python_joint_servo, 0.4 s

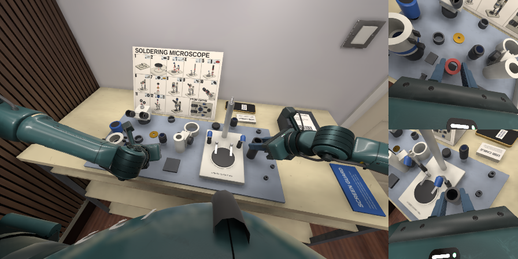R joints 73 63 -91 124 -124 40 -153, 461 -142 942, 49 49 -72, 71 -71 0, 31. L joints 88 53 -123 138 -161 87 -61, 401 236 902, 67 22 -71, 31 -95 0, 36. Torso joints 413. Base. Head 10 46. Camera 109 14 1342, 68 12 -72, 17 -99 0
right.servo_j([1.283, 1.099, -1.589, 2.158, -2.158, 0.698, -2.674])
right.gripper.move(0.031)
left.servo_j([1.530, 0.926, -2.155, 2.411, -2.805, 1.525, -1.072])
left.gripper.move(0.036)
torso.move(0.413)
base.move(0.000, 0.000, 0.000)
head.move(0.173, 0.802)

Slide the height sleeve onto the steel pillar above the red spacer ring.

right.servo_j([1.313, 1.111, -1.573, 2.175, -2.111, 0.724, -2.689])
right.gripper.move(0.000)
left.servo_j([1.661, 0.955, -2.076, 2.461, -2.649, 1.494, -1.213])
left.gripper.move(0.000)
head.move(0.171, 0.801)
